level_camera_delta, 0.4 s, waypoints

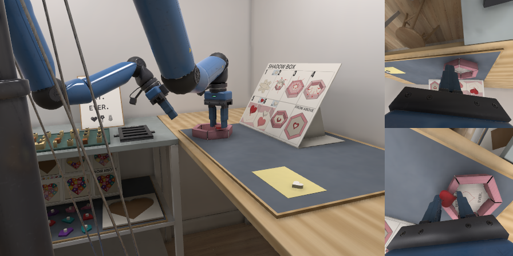R 89 242 1057, 0 100 -1, -77 1 64, 39. L -81 203 1068, 57 82 -7, 13 0 99, 0. Base. Camera 307, -1 23 97, 100 4 0

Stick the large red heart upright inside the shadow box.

R481504561501515500495 L500500500 B500500500
